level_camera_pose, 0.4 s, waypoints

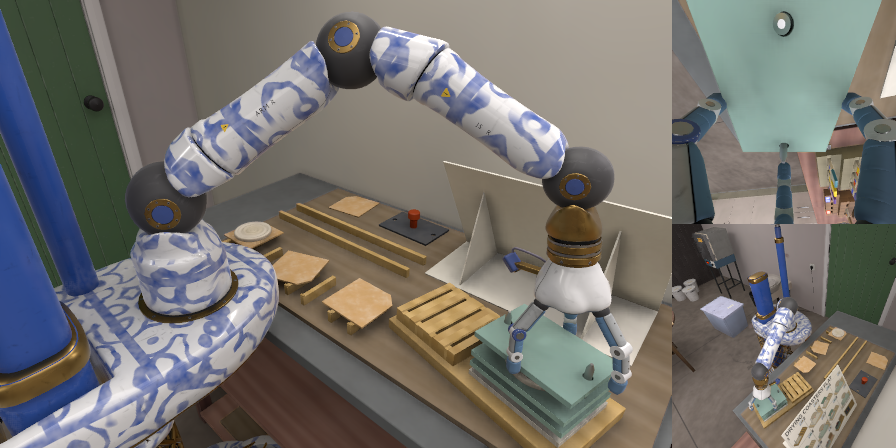R 300 452 435, 9 98 -16, 100 -9 4, 123, tips 0 -73 147, 63 36 147, -54 31 149. Base. Camera 1360, -2 47 88, 100 4 0
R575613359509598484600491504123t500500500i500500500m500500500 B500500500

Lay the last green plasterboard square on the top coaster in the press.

R575617359510598484600491504126t500498500i501501500m499501500
